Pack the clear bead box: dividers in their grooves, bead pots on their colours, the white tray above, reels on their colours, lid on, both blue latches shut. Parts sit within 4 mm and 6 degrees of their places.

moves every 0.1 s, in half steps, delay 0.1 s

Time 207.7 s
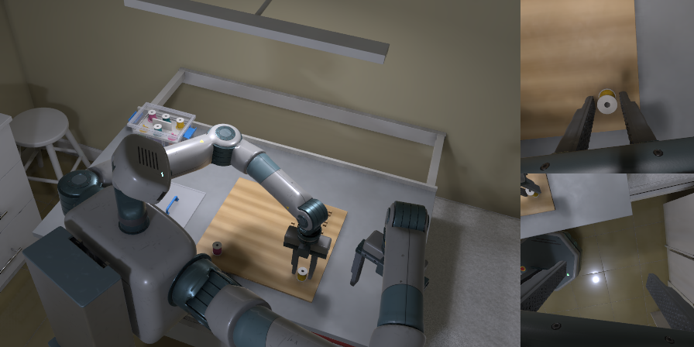C543 R579765435500600500576500435128e555718356 L547846511500600500594500465040e483765566

hold
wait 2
L498490500
L498476500
L493450505
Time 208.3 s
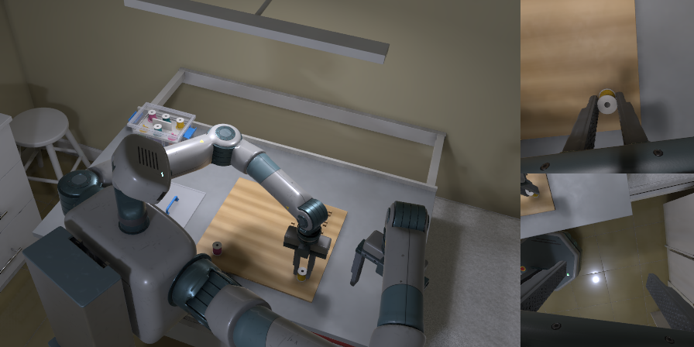C543 R579765435500600500576500435128e555718356 L547846511500600500594500465028e483765566

L484420516
L467402534
L445400557
L428412579
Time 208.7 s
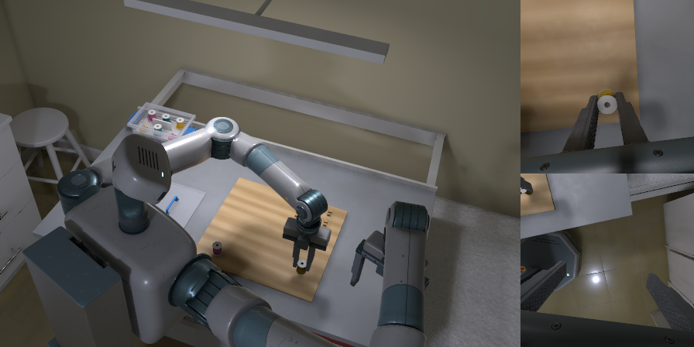C543 R579766435500600500576500435128e555718356 L545836513500600500594500465028e481759569

L414430595
L405446602
L400462607
L398472609
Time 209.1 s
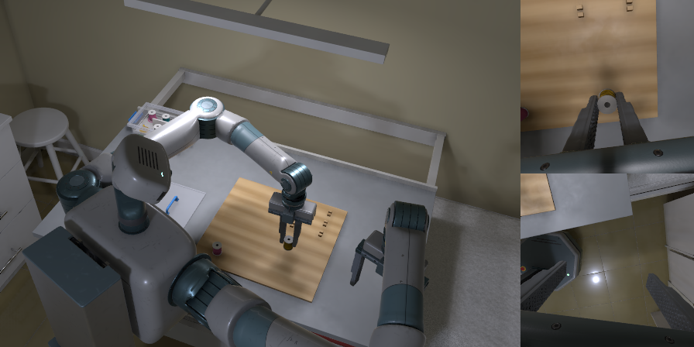C543 R579765435500600500576500435128e555718356 L533824526501600500594499465028e469752582

L397480611
L397486611
L397492611
L397496611
